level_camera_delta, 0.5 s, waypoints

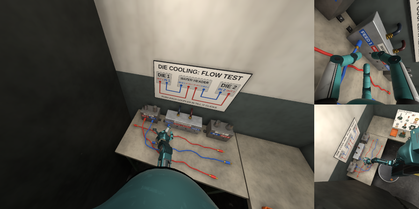R 95 761 423, 45 40 80, 85 -46 -25, 29, tips 0 -23 152, 20 11 153, -20 12 152. Base. Camera 852, 0 73 68, 100 0 0

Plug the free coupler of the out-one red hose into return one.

R595518383493571508501t500500500i500500500m500500500 B500500500
